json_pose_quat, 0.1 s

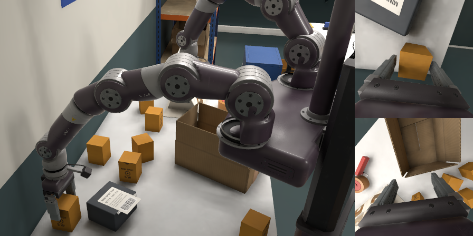R 445 -173 1003, -17 -1 -99, 0 100 -1, 88. L 516 420 838, -1 -1 -100, -39 92 0, 88. Base. Camera -225 876 1630, 50 -70 -51, -81 -59 3
{"right": {"position": [0.445, -0.173, 1.003], "rotation": [0.086, 0.000, -0.996, 0.003], "gripper": 0.088}, "left": {"position": [0.516, 0.420, 0.838], "rotation": [0.006, 0.201, -0.980, 0.003], "gripper": 0.088}, "base": [0.000, 0.000, 0.000]}

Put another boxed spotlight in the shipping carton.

{"right": {"position": [0.444, -0.174, 1.003], "rotation": [0.087, 0.000, -0.996, 0.004]}, "left": {"position": [0.516, 0.419, 0.838], "rotation": [0.005, 0.201, -0.980, 0.002]}}
